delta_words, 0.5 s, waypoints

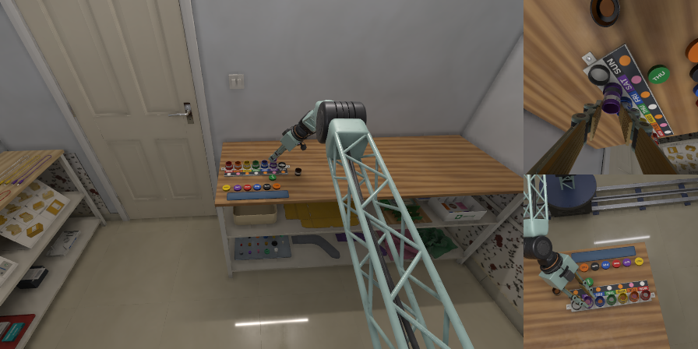R 76 787 1158, -47 82 34, -59 -1 -81, 37. Camera 870, 0 62 78, 100 0 0

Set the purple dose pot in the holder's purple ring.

R left 1 down 21 near 1 tipaway 0 close 5
